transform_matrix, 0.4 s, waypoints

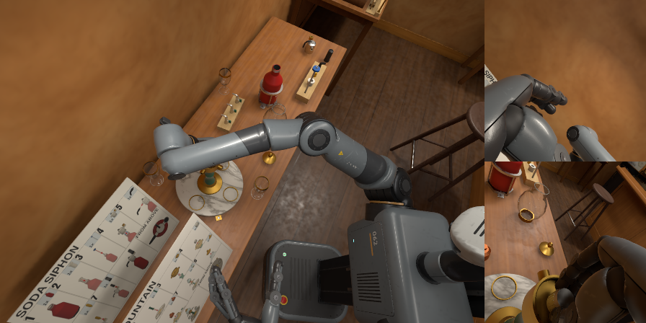R 607 -290 252, 0 -1 -100, -89 -46 0, 18, tips 16 29 123, 25 64 124, 6 63 124, -14 43 57. L 477 54 496, 20 -98 7, -98 -20 -2, 96, tips 17 13 122, 29 -106 123, 6 -107 125, -18 -107 121. Base. Camera 537 85 1012, -5 -44 -90, -99 -10 10
right matrix: 0.465 -0.885 0.000 0.607 -0.885 -0.465 -0.005 -0.290 0.005 0.002 -1.000 0.252; gripper: 0.018; thumb: 0.016 0.029 0.123; index: 0.025 0.064 0.124; middle: 0.006 0.063 0.124; ring: -0.014 0.043 0.057
left matrix: -0.029 -0.980 0.198 0.477 0.062 -0.199 -0.978 0.054 0.998 -0.016 0.067 0.496; gripper: 0.096; thumb: 0.017 0.013 0.122; index: 0.029 -0.106 0.123; middle: 0.006 -0.107 0.125; ring: -0.018 -0.107 0.121
base: 0.000 0.000 0.000

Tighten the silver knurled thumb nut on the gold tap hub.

right matrix: 0.783 -0.622 0.001 0.608 -0.622 -0.783 -0.005 -0.290 0.004 0.003 -1.000 0.253; gripper: 0.022; thumb: 0.015 0.026 0.123; index: 0.025 0.066 0.125; middle: 0.006 0.065 0.125; ring: -0.013 0.043 0.056
left matrix: -0.029 -0.980 0.198 0.476 0.062 -0.199 -0.978 0.054 0.998 -0.016 0.067 0.496
base: 0.000 0.000 0.001
